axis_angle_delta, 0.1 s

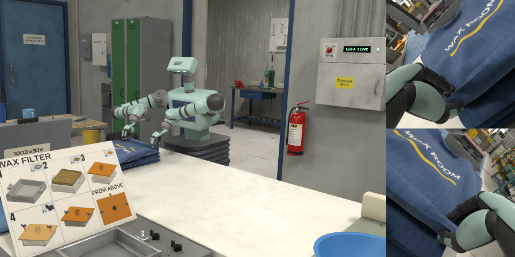R 483 -103 883, 5 7 -100, 100 0 5, 5, tips 14 32 104, 17 49 104, 4 49 104. L 482 130 882, 5 -7 -100, -100 -1 -5, 5, tips 14 -32 104, 18 -48 105, 4 -50 105. Base. Camera 1839 1613 1386, -73 -65 -19, -67 74 3

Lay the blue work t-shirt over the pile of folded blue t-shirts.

right position: -0.3 -0.1 0.0; rotation: -0.34 0.94 0.00 0.8; gripper: 0.0; thumb: 0.0 1.1 -0.4; index: 0.0 -0.6 -0.2; middle: 0.0 -0.2 -0.1
left position: -0.3 0.1 -0.1; rotation: 0.35 0.94 0.00 0.6; gripper: 0.0; thumb: 0.0 -1.2 -0.4; index: -0.1 0.8 -0.3; middle: 0.0 0.4 -0.1
base: 0.0 0.0 0.0
